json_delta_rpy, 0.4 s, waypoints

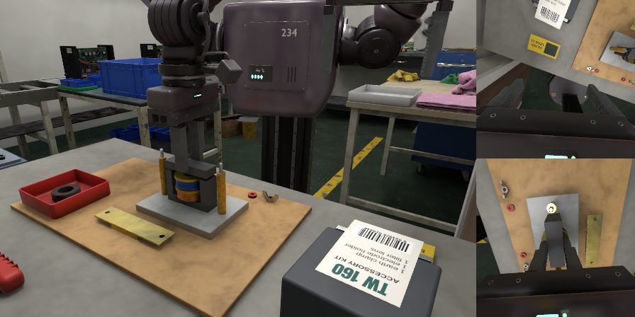R 497 -48 101, 0 0 -100, 97 -23 0, 26. L 451 211 251, 0 0 -100, 0 -100 0, 110. Base. Camera 916 186 288, -88 -32 -36, -34 94 -1

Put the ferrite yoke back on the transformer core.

{"right": {"position": {"x": -0.5, "y": -0.7, "z": -5.3}, "rotation": {"roll": -0.2, "pitch": 0.1, "yaw": 0.0}, "grip": 0.44}, "left": {"position": {"x": 0.0, "y": 0.0, "z": -0.1}, "rotation": {"roll": 0.0, "pitch": -0.1, "yaw": 0.0}}, "base": {"forward": 0.1, "left": 0.0, "turn_left": 0.0}}
